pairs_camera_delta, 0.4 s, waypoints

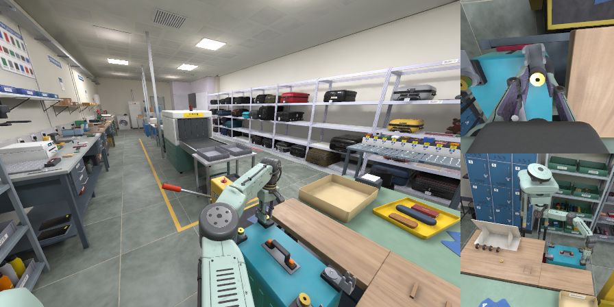R 167 288 724, 0 96 29, 88 -13 45, 32. Base. Head 37 17. Camera 535, 0 -96 -29

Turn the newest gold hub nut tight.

rotation rx=+0.0 ry=-49.4 rz=-14.9 | base forward=+0 left=+0 turn_left=+0.0
